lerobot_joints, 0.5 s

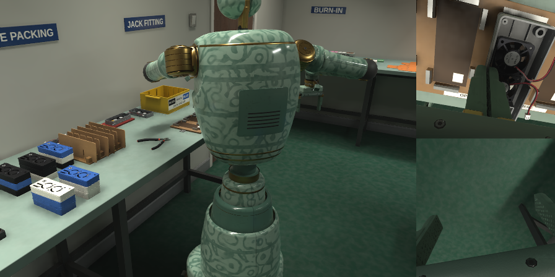R joints -34 75 30 118 105 -100 52, 325 -473 65, 0 0 -100, 0 100 0, 110. L joints 80 17 -82 89 -144 112 79, 490 40 79, 0 -1 -100, 70 -71 0, 1. Torso joints 302. Base. Camera -1173 489 607, 89 -25 -38, -27 -96 0
{"right_j1.pos": -34.0, "right_j2.pos": 75.3, "right_j3.pos": 29.6, "right_j4.pos": 118.5, "right_j5.pos": 104.6, "right_j6.pos": -100.3, "right_j7.pos": 51.8, "right_grip.pos": 100, "left_j1.pos": 80.1, "left_j2.pos": 16.6, "left_j3.pos": -82.2, "left_j4.pos": 88.6, "left_j5.pos": -144.1, "left_j6.pos": 111.6, "left_j7.pos": 78.8, "left_grip.pos": 1, "t1.pos": 302.4, "forward.pos": 0.0, "left.pos": 0.0, "turn_left.pos": 0.0}

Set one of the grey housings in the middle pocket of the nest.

{"right_j1.pos": -34.0, "right_j2.pos": 75.3, "right_j3.pos": 29.6, "right_j4.pos": 118.5, "right_j5.pos": 104.6, "right_j6.pos": -100.3, "right_j7.pos": 51.8, "right_grip.pos": 100, "left_j1.pos": 77.6, "left_j2.pos": 13.5, "left_j3.pos": -82.9, "left_j4.pos": 82.8, "left_j5.pos": -145.0, "left_j6.pos": 108.1, "left_j7.pos": 78.2, "left_grip.pos": 0, "t1.pos": 302.4, "forward.pos": 0.0, "left.pos": 0.0, "turn_left.pos": 0.0}
